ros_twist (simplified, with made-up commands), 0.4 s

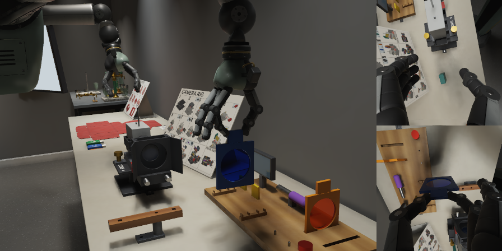R 472 -297 238, -7 -3 -100, -98 18 6, 28, tips 0 -24 144, 23 77 145, 0 22 146, -23 79 144. L 455 346 278, 0 -48 -88, -90 39 -21, 80, tips 0 49 145, 23 -48 147, 0 -48 147, -23 -48 147. Base. Camera 28 -872 406, 48 85 -21, 86 -50 -5

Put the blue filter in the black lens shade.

right_twist: {linear: {x: -0.093, y: 0.235, z: 0.093}, angular: {x: 0.07, y: 0.09, z: 0.00}}
right_gripper: {position: 0.014}
right_thumb: {thumb_x: 0.000, thumb_y: 0.000, thumb_z: 0.000}
right_index: {index_x: 0.000, index_y: 0.000, index_z: 0.000}
right_middle: {middle_x: 0.000, middle_y: 0.000, middle_z: 0.000}
right_ring: {ring_x: 0.000, ring_y: 0.000, ring_z: 0.000}
left_twist: {linear: {x: -0.001, y: 0.001, z: 0.000}, angular: {x: 0.00, y: 0.00, z: 0.00}}
left_gripper: {position: 0.081}
left_thumb: {thumb_x: 0.000, thumb_y: 0.000, thumb_z: 0.000}
left_index: {index_x: 0.000, index_y: 0.000, index_z: 0.000}
left_middle: {middle_x: 0.000, middle_y: 0.000, middle_z: 0.000}
left_ring: {ring_x: 0.000, ring_y: 0.000, ring_z: 0.000}
cmd_vel: {linear: {x: 0.000, y: 0.000}, angular: {z: 0.000}}
